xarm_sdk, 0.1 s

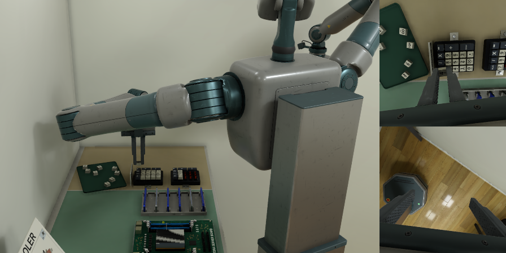R 394 -456 322, 0 0 -100, 0 -100 0, 128. L 561 249 95, 0 0 -100, -32 -95 0, 18. Base. Camera -914 805 889, 82 -43 -38, -46 -89 2
right.set_servo_cartesian([393.5, -456.0, 322.3, -179.9, 0.1, 0.0])
right.set_gripper_position(850)
left.set_servo_cartesian([560.9, 249.0, 95.5, -179.8, -0.2, -18.7])
left.set_gripper_position(117)
base.move(0.0, 0.0, 0.0)

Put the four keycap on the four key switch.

right.set_servo_cartesian([393.4, -456.1, 322.3, -179.9, 0.1, 0.0])
left.set_servo_cartesian([523.1, 178.6, 94.6, -179.9, 0.1, -20.7])
left.set_gripper_position(100)
base.move(0.0, -0.1, 0.0)
